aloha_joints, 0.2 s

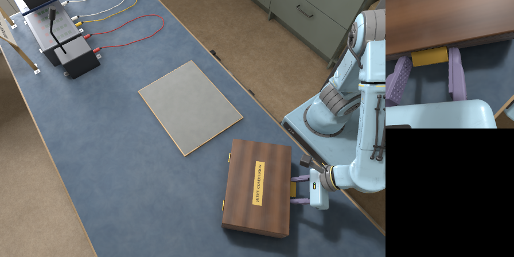R joints 8 14 55 123 -85 80 -76, 437 142 86, 49 -48 -73, -70 -71 -1, 52. Torso joints 348. Camera 760 185 890, -20 -41 -89, -83 56 -7
[0.138, 0.243, 0.958, 2.151, -1.475, 1.395, -1.332, 0.72, 0.348]

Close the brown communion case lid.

[0.140, 0.233, 0.961, 2.150, -1.465, 1.396, -1.341, 0.82, 0.348]
